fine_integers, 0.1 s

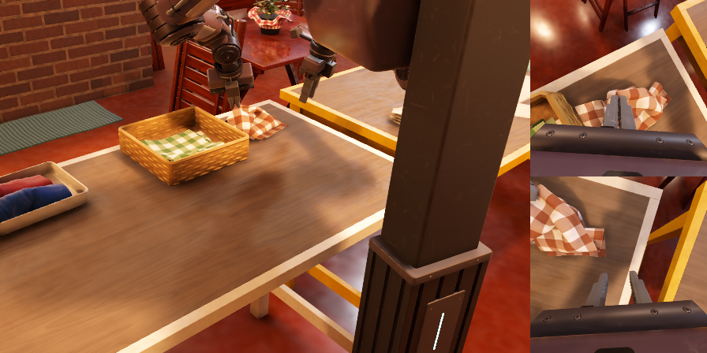R 583 -186 86, 19 14 -97, 57 -82 0, 34. L 632 4 73, 37 -30 -88, -36 -92 17, 2. Base. Camera -644 601 666, 76 -42 -50, -46 -89 4
58289,-18620,8641,-29089,-9092,-3504,3368,63161,445,7303,27883,-4610,6186,198,0,0,0

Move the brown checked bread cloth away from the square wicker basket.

58291,-18632,8648,-29088,-9091,-3505,3368,62707,1173,8746,28117,-4807,6194,291,-1,-1,1
